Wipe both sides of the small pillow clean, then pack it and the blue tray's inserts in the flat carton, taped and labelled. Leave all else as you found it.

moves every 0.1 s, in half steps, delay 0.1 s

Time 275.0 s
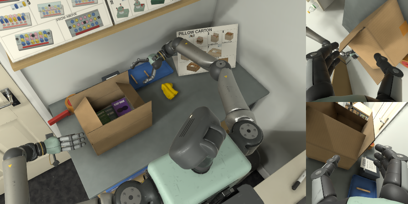C556 R485755472422538450437455563088t500446645i523552646m500552647r477552646e584706437 L418755372578537551438560551089t500554645i523447646m500448646r477448647e406704269

R440512478 L567510518528516516500
R427512460497502499500 L579510539513506506500
R438508458 L569508538504500502500
R462504471 L546504526
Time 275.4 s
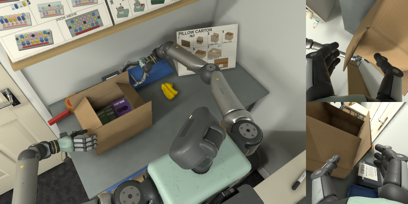C556 R470758466422536450438458566088t500446645i523552646m500552647r477552646e572711434 L433757378579536550439543566089t500554645i523447646m500448646r477448647e407706268

R484500484 L524500513
L511498503500500500500
hold
L502498499
hold
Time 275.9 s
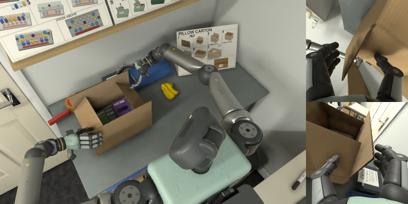C556 R467758464421536450438457566088t500446645i523552646m500552647r477552646e571712434 L436758379579536550439543566089t500554645i523447646m500448646r477448647e406706268

hold
hold
L502498499
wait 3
R502510496505498504500 L504510502496498498500
R503522493509496507500 L506522506492496495500e496500516
R503532493510494506500 L505532504490494494500
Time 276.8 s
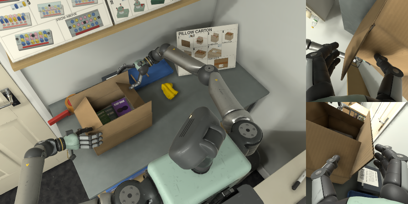C556 R467759464421536450438456565088t500446645i523552646m500552647r477552646e571712434 L436759380579536550439544565089t500554645i523447646m500448646r477448647e406707269

R504536495513494506500 L502534503487494494500
R506530494516494507500 L500532500484494493500t500501500
R509522495519494508500 L497524502481492492500
R510512494522490510500 L498512504475490489500t500503500
